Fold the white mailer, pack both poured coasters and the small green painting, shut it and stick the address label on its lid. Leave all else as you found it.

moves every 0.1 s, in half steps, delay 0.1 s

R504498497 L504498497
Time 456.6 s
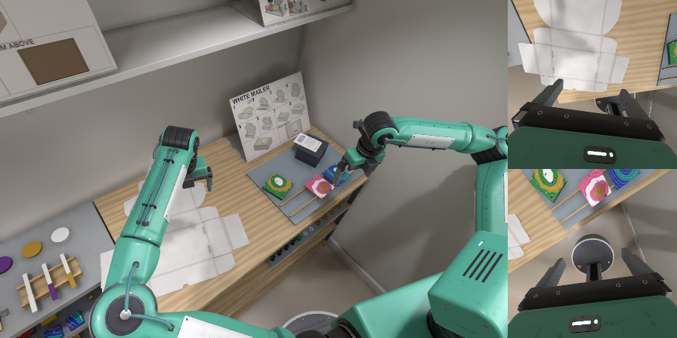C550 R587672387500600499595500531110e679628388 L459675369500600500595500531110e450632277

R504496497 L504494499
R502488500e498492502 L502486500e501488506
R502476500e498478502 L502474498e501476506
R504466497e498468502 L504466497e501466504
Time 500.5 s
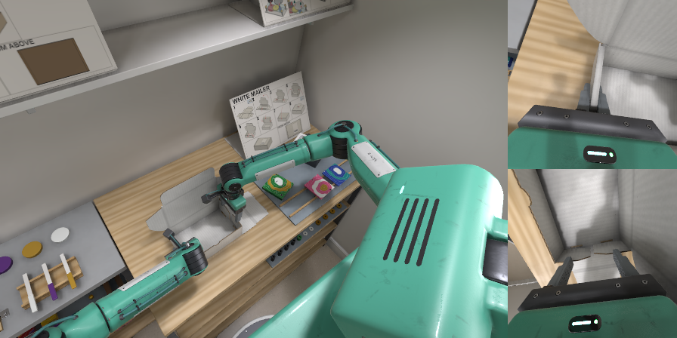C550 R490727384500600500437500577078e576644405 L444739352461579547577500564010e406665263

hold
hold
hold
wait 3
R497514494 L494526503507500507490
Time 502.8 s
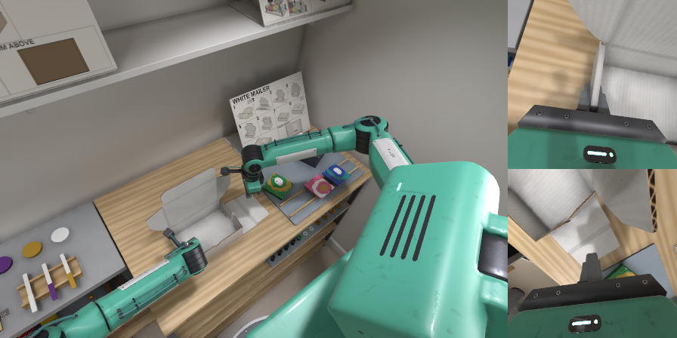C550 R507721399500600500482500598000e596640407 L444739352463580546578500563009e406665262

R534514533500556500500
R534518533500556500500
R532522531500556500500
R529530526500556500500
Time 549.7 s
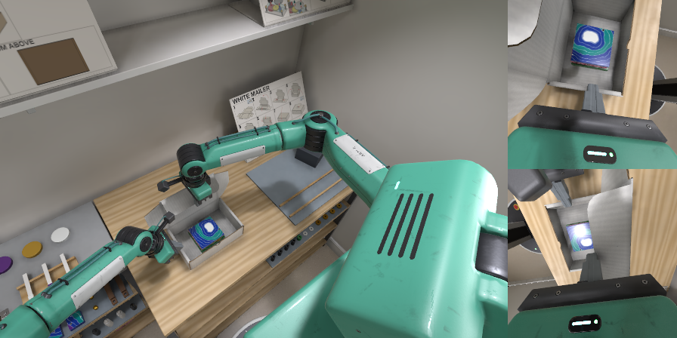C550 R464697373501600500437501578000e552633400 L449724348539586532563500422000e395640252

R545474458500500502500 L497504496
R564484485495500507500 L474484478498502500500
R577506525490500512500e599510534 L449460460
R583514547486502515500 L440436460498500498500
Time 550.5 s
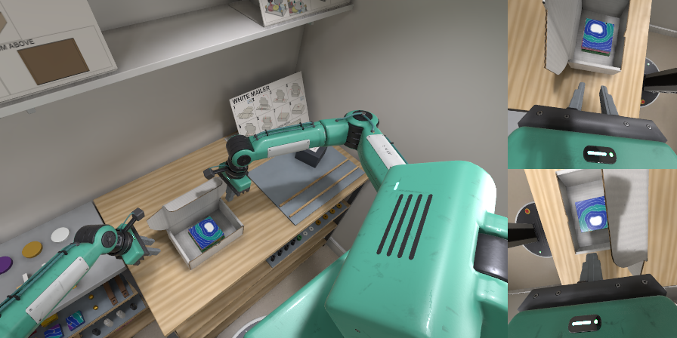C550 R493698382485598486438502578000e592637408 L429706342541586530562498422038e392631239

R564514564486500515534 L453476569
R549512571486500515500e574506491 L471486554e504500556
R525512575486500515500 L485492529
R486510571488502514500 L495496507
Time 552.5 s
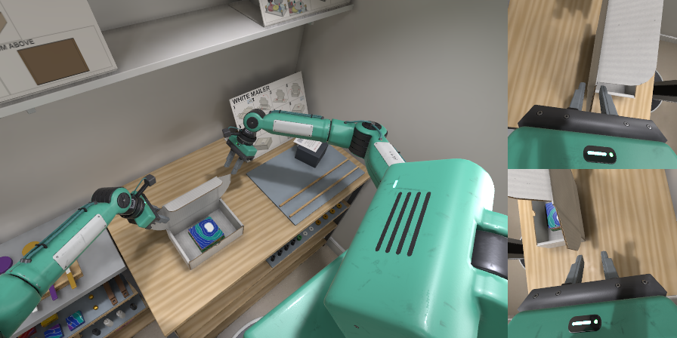C550 R487704416463586466438504578034e596644406 L437703366540586530563498422028e395631260

R479496475502498502500 L513498506
R467496459505498503500 L504496499
R481496459
R502498465
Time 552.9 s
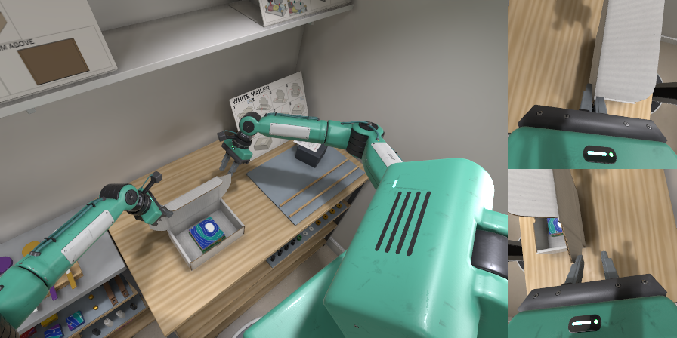C550 R483704410462587468437502578034e594645406 L439703367540587530563498422003e396631264

R511498468
R510500466
R504500463
R495500460498498500506
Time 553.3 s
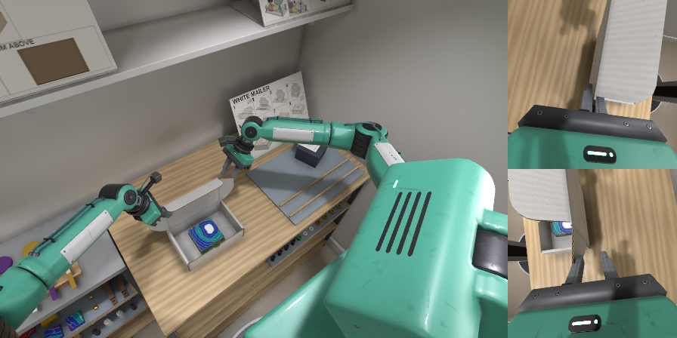C550 R485704404462587468437501578034e597645406 L439703367540587530562498422003e396631264

R488500464
R482498467
R481498471
R481498473e482496501
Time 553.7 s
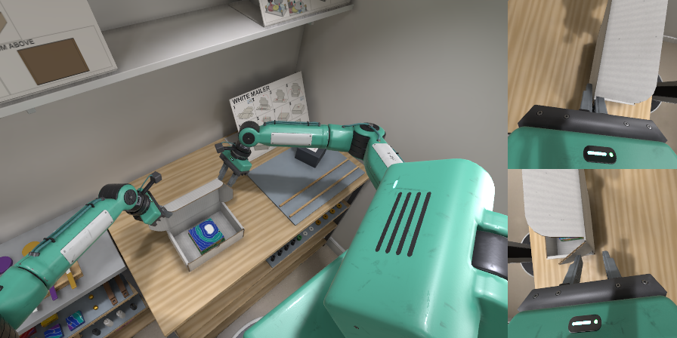C550 R482704397463587467437502577040e594646406 L439703367540587530562498422003e396631264

R482498477e478500500
R480496479500502502494e475506498
R479498483e475504498
R480498487500500500491
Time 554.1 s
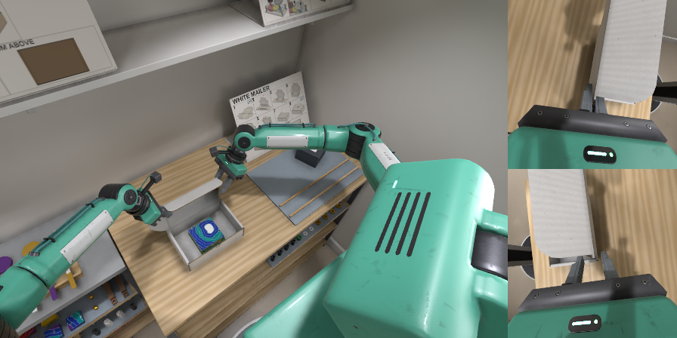C550 R477704393462587468437502578034e591646406 L439703367540587530563498422003e396631264

R483498493
R485498496500500502490
R489498498
R496498499
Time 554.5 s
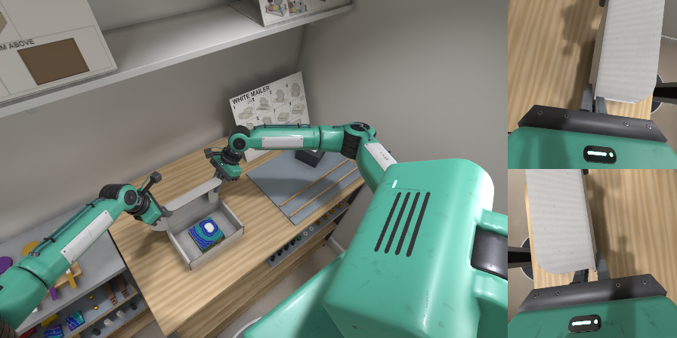C550 R474704393462587467437502577015e588646406 L439703367540587530563498422003e396631264

R498496500
R500496500500502500485
hold
R500498498
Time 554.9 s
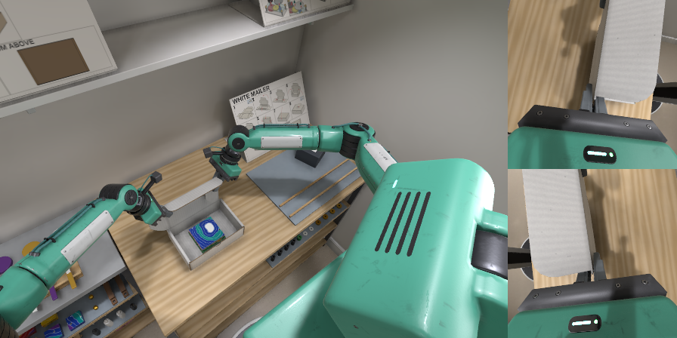C550 R474704393463587467437502578006e587646406 L440703368540587530563499422003e396631264

hold
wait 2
L502498498500500500527
L497498494500500500531
L472498476
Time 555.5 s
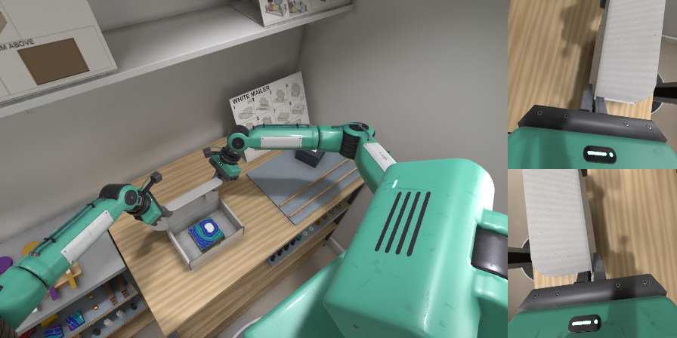C550 R474704393463587467437502578006e587646406 L439703367539587531563499422017e395631263

L444498455
L431498443
L431500443e491500445
L443500465e495496470
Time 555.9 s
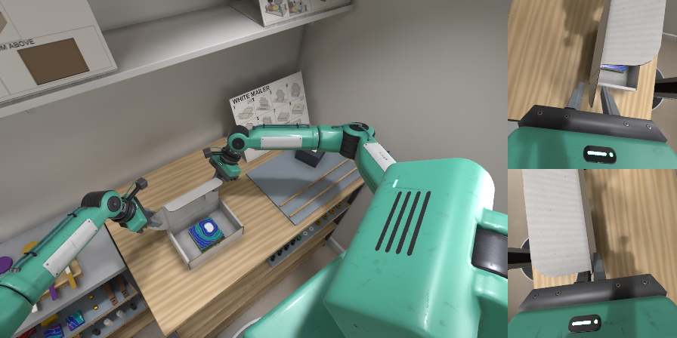C550 R474704393462587467437502578006e587646406 L429703360540587530563499422034e393632254

L456498491
L471498519
L486498535
L510498537
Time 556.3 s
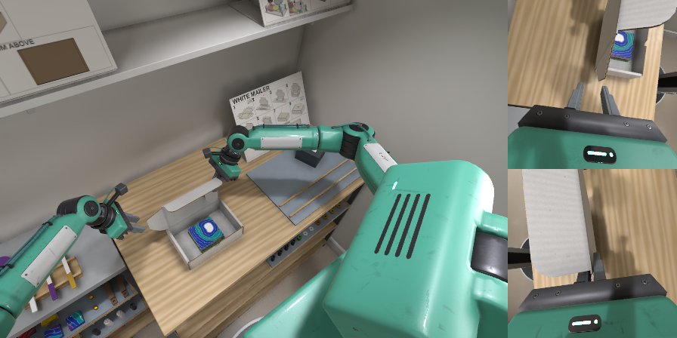C550 R474704393462587467437502578006e587646406 L418703358540587530563498422034e393632253

L531498525
L536498506
L531498489
L527498481
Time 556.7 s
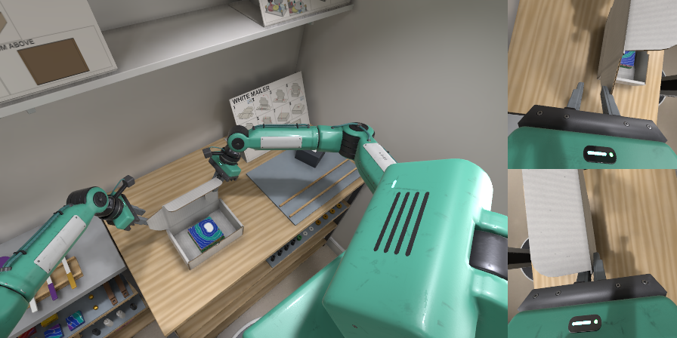C550 R474704393462587467437502578006e587646406 L423703362540587530563499422033e394632255

L531498482e499496496
L535498490e500496502
L538498496500500498506e501500508
L537498504e503502516
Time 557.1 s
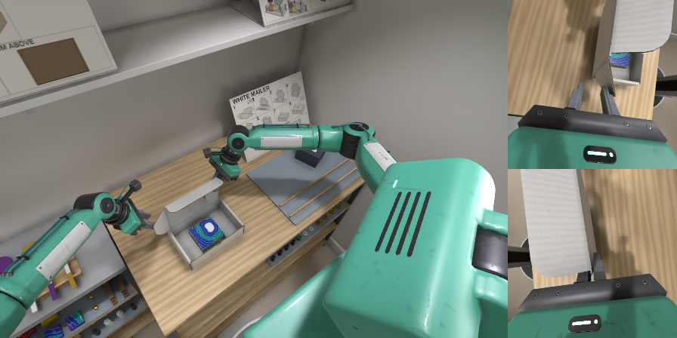C550 R474704393463587467436502577006e587646406 L429703359539587530563499422033e393631254

L534496510e504500522
R500498498 L531496513
L529496513
L527496516
